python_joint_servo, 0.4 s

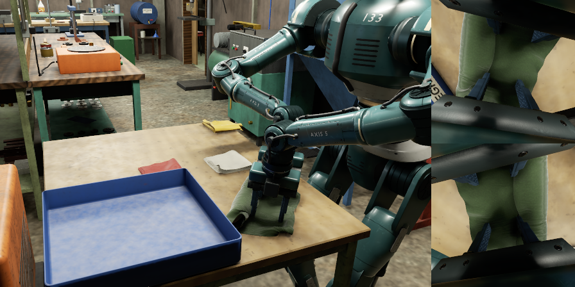R joints 63 11 -98 102 54 -84 46, 342 25 17, 13 -1 -99, 76 -64 10, 55. L joints 75 33 -107 102 73 -62 -58, 406 95 17, 2 -12 -99, -75 66 -10, 56. Torso joints 434. Base. Camera 891 757 518, -43 -83 -37, -89 45 2
right.servo_j([1.100, 0.198, -1.715, 1.788, 0.939, -1.472, 0.797])
right.gripper.move(0.055)
left.servo_j([1.316, 0.581, -1.863, 1.786, 1.268, -1.081, -1.010])
left.gripper.move(0.056)
torso.move(0.434)
base.move(0.000, 0.000, 0.000)

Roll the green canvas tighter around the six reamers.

right.servo_j([1.087, 0.192, -1.714, 1.781, 0.945, -1.463, 0.798])
right.gripper.move(0.056)
left.servo_j([1.311, 0.590, -1.870, 1.787, 1.276, -1.086, -1.020])
left.gripper.move(0.057)
